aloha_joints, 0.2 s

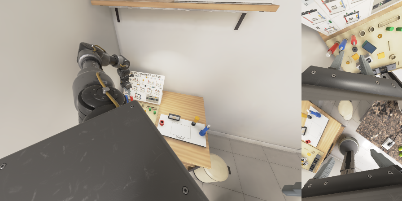R joints 128 28 -91 137 -75 35 -156, 351 -160 536, 0 0 -100, 0 -100 0, 110. L joints 65 89 -100 73 -58 9 -96, 267 741 198, -3 -1 -100, 12 -99 0, 47. Torso joints 920. Base. Head 58 49. Camera 92 67 833, 35 56 -75, 85 -53 0
[1.137, 1.555, -1.741, 1.281, -1.015, 0.158, -1.679, 0.43, 2.239, 0.482, -1.596, 2.387, -1.301, 0.606, -2.729, 1.00, 0.920, 0.000, 0.000, 0.000, 1.008, 0.848]

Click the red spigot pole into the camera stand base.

[1.083, 1.551, -1.766, 1.093, -0.959, 0.282, -1.956, 0.43, 2.238, 0.481, -1.597, 2.385, -1.302, 0.606, -2.731, 1.00, 0.920, 0.000, 0.000, 0.000, 1.006, 0.849]
